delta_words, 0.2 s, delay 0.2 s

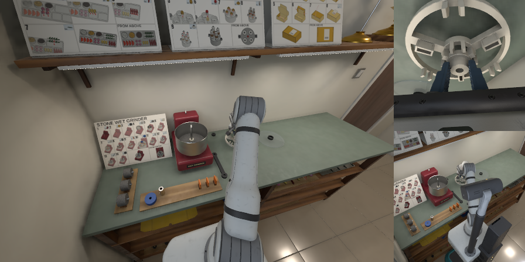R 306 660 764, 29 91 29, -70 -1 71, 30. Base. Camera 731, 0 63 78, 100 0 0

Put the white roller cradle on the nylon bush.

R left 1 up 64 away 1 tipaway 0 close 11 B500500500
